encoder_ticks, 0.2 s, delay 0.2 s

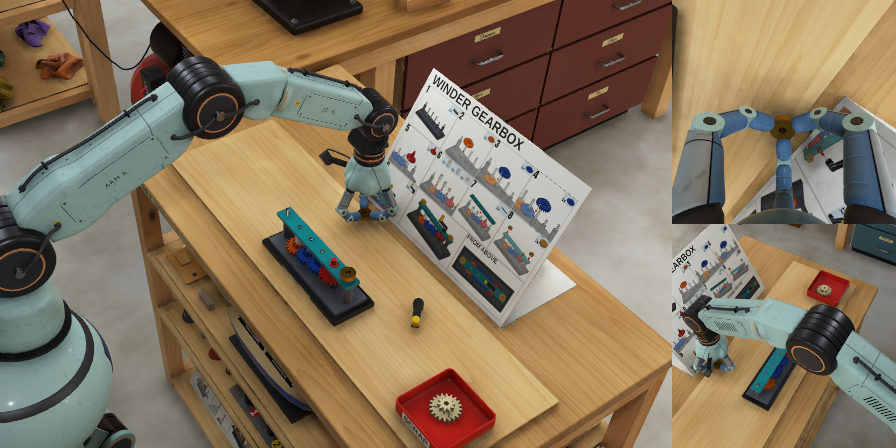R joints 11 53 61 2 60 -4, 623 -120 19, -1 0 -100, 99 -13 -1, 23, tips 0 -21 132, 16 9 131, -16 9 132. Torso joints 279. Base. Camera -289 -1022 1222, 49 53 -69, 75 -66 2
2169,2649,2737,2069,2725,2003,23,0,-21,132,16,9,131,-16,9,132,279,0,0,2048

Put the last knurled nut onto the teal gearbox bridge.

2170,2595,2766,2068,2749,1901,7,0,-17,130,11,6,128,-10,6,128,279,0,0,2048
